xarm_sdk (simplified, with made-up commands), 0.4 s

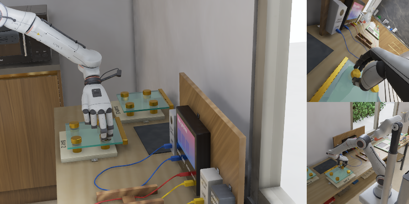R 631 21 78, 0 0 -100, 9 -100 0, 30, tips 19 40 176, 34 91 178, 9 92 177, -15 61 80, -31 60 72. Base. Camera 553 -1736 829, 14 93 -34, 99 -16 -3
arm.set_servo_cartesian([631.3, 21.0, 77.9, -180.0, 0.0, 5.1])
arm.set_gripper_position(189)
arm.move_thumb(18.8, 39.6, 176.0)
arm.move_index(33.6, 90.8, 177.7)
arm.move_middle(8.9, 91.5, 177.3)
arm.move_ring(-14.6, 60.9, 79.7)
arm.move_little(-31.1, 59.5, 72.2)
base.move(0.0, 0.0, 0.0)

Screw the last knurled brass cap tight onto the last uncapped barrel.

arm.set_servo_cartesian([629.2, 20.3, 78.2, -180.3, 0.5, -22.7])
arm.set_gripper_position(94)
arm.move_thumb(26.9, 71.7, 165.9)
arm.move_index(30.7, 74.5, 172.2)
arm.move_middle(7.9, 78.4, 171.3)
arm.move_ring(-15.0, 61.3, 79.3)
arm.move_little(-30.3, 58.8, 72.1)
base.move(-0.1, -0.1, 0.0)
